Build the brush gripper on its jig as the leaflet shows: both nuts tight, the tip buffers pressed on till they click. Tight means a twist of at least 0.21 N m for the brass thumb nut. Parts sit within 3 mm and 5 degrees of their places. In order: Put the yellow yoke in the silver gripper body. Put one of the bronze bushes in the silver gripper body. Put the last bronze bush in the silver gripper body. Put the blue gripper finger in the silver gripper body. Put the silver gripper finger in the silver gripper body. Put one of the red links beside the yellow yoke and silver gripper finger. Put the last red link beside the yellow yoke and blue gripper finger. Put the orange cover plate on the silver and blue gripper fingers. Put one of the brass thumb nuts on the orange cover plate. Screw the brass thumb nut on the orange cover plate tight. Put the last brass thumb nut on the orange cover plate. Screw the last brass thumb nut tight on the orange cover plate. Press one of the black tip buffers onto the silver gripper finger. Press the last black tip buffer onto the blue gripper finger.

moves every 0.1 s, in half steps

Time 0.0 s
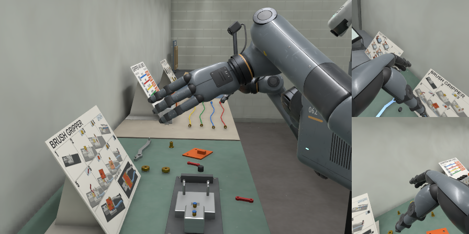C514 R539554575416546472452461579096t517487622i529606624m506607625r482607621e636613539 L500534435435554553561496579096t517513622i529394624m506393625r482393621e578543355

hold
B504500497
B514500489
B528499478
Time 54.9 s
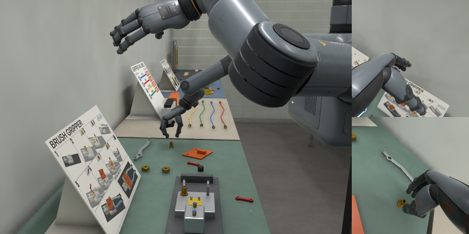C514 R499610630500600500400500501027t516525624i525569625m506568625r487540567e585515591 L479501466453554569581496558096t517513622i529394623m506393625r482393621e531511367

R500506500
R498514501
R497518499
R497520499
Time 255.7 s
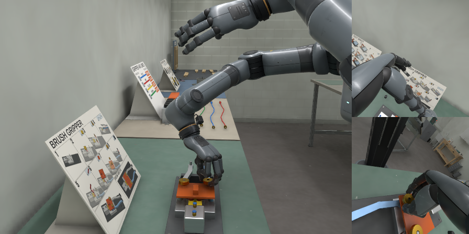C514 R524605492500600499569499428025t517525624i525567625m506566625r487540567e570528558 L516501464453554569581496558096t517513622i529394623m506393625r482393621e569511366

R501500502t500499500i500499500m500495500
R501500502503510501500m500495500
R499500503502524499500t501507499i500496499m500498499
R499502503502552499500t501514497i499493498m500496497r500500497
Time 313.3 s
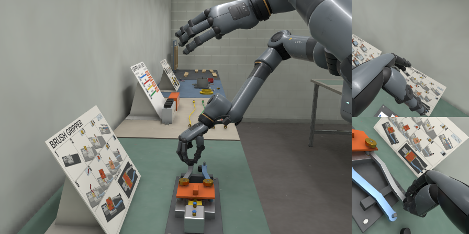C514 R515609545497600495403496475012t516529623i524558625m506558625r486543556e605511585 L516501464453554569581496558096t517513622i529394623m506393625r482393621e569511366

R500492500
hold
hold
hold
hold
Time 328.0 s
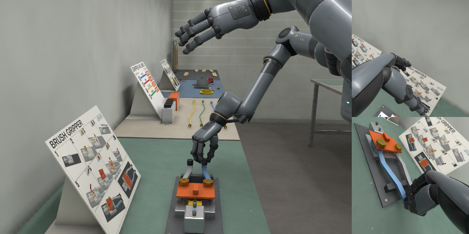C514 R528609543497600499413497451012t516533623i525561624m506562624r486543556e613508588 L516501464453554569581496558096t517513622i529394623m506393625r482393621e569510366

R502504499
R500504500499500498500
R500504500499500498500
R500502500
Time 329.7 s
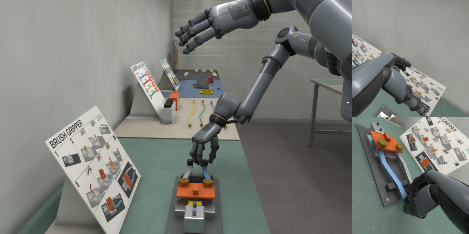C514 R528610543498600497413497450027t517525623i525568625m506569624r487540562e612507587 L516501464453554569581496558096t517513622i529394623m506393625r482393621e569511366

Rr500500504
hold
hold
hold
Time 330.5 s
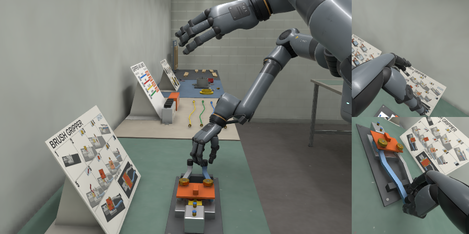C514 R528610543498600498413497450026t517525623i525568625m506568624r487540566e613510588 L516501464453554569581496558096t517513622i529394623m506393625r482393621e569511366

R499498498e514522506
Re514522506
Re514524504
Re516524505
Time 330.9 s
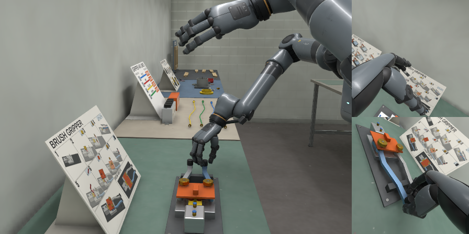C514 R528610543498600498413497450026t517525623i525568625m506568624r487540566e616514589 L517501464453555569581496558096t517513622i529394623m506393625r482393621e569511366

Re516522505
R500498500498502501500e516526503
Re518532505
R500500500e518534503
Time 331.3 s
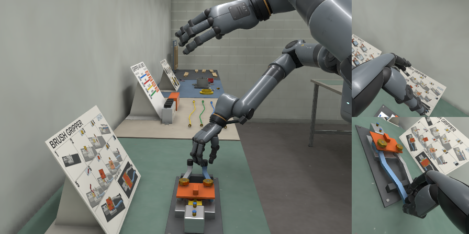C514 R528610543498600497413497451026t517525623i525568625m506568624r487540566e620520590 L516501464453554569581496558096t517513622i529394623m506393625r482393621e569511366

Re520534502
R500500500e523542501
Re525550498
Re528560495
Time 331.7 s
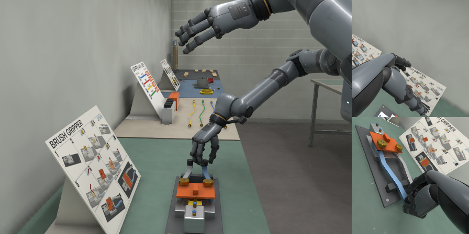C514 R528610543498600497413497451026t517525623i525568625m506568624r487540566e625528590 L516501464453554569581496558096t517513622i529394623m506393625r482393621e569511366

Re529568491
Re529572486
Re521556487
R501500502
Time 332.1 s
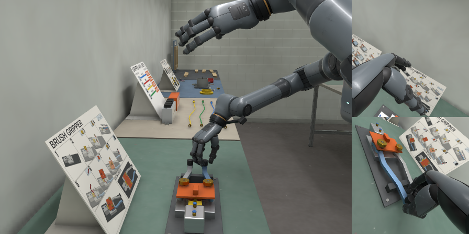C514 R528610543498600497413497451026t517525623i525568625m506568624r487540566e631542588 L516501464453554569581496558096t517513622i529394623m506393625r482393621e569511366

hold
hold
hold
R499482498
R500462500501500502500t500497500i500503500m500503500
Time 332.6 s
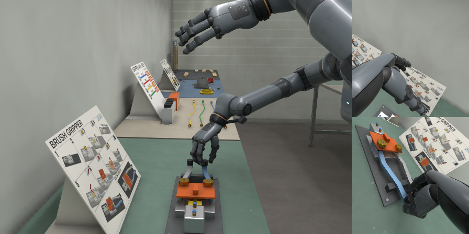C514 R528608543498600498413497450026t517525623i525568625m506568624r487540566e631542588 L516501464453554569581496558096t517513622i529394623m506393625r482393621e569511366

R503446503504500511500t500491500i501509500m500509500
R506438506509502520500t500486500i501514500m500514500
R510426518511502528500t500486500i501514500m500514500e552466506
R513416534512502530500e564466503
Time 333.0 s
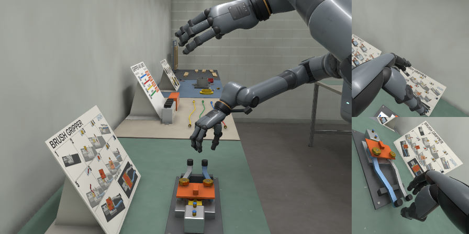C514 R529595545484599503414488451052t517513623i527581625m506581625r487540566e638534590 L516501464453554569581496558096t517513622i529394623m506393625r482393621e569511366

R518424557513502521500e566454502
R523442577513500513500e558454498
R526464593512500505500e555462495
R528484600511502501500
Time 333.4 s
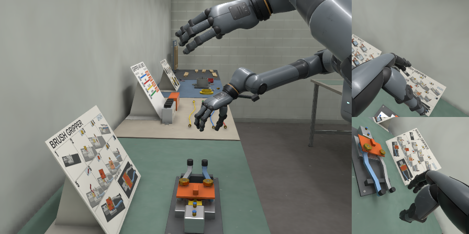C514 R533582560473596511416482449060t517509623i527585625m506585624r487540566e651526589 L516501464453554569581496558096t517513622i529394623m506393625r482393621e569511366

R529498604508502498500
R529504604506502494500
R526506593504502492500
R519510574502500493500
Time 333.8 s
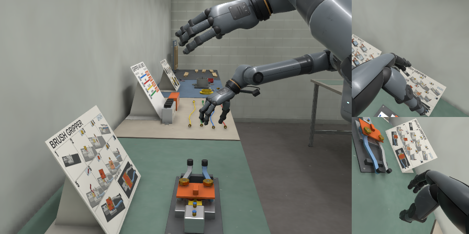C514 R539582581476596516415487450060t517508623i527585625m506585624r487540566e658524588 L517501464453554569581496558096t517513622i529394623m506393625r482393621e569511366

R512518544
R504522520
R502516506
hold
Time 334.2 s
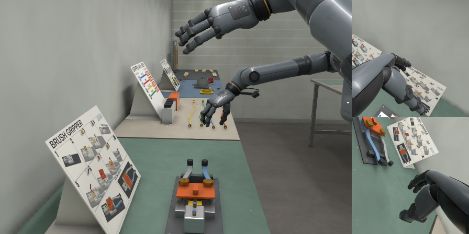C514 R540586587477596516415488449060t517508623i527585625m506585624r487540566e658525588 L516501464453554569581496558096t517513622i529394623m506393625r482393621e569511366

hold
hold
hold
hold
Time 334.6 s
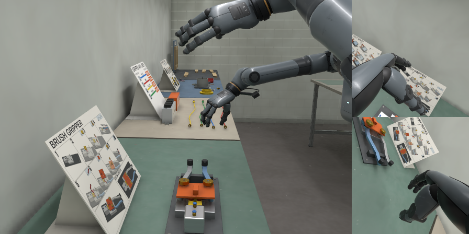C514 R540586587478596516415489449060t517508623i527585625m506585624r487540566e658525588 L516501464453554569581496558096t517513622i529394623m506393625r482393621e569511366

hold
R500500500
hold
hold
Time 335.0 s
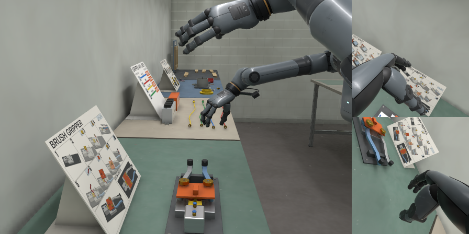C514 R540586587478596516415489449060t517508623i527585625m506585624r487540566e658525588 L516501464453554569581496558096t517513622i529394623m506393625r482393621e569511366

done
